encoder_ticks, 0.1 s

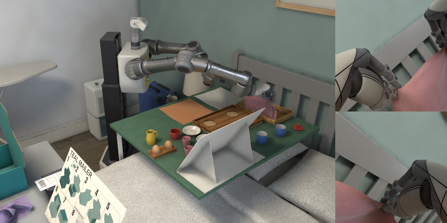R joints 105 57 -130 55 -126 -16 -103, 897 -356 145, 57 18 -80, 76 25 60, 0, tips 18 46 135, 27 54 136, 4 52 135, -11 51 132. L joints 104 1 -93 62 39 -84 106, 769 -217 157, 51 12 -85, -83 -18 -53, 0, tips 19 -54 130, 28 -62 136, 5 -59 135, -11 -54 132. Torso joints 554. Base. Camera 449 -2114 978, -8 88 -47, 100 8 -1
3242,2693,567,2675,609,1870,880,0,18,46,135,27,54,136,4,52,135,-11,51,132,3226,2055,987,2749,2488,1093,3252,0,19,-54,130,28,-62,136,5,-59,135,-11,-54,132,554,0,0,2048

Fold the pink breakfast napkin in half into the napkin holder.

3229,2688,578,2666,613,1870,871,0,23,86,112,18,30,123,6,41,128,-11,51,132,3217,2054,982,2748,2479,1094,3260,0,22,-80,114,21,-38,125,5,-48,129,-11,-54,132,554,0,0,2048
